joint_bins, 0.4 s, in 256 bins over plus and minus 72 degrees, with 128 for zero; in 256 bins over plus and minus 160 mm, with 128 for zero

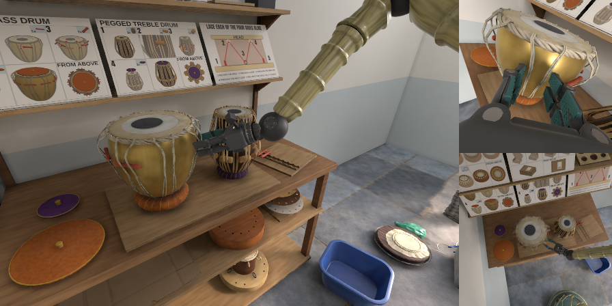R joints 131 44 17 117 -19 39 -42, 839 -300 260, 91 22 -35, 26 -96 6, 46. Torso joints 673. Base. Camera 471 279 581, 38 -80 -46, -90 -43 1

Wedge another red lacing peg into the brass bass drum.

129 129 127 130 128 129 128 127 128 128 128 128
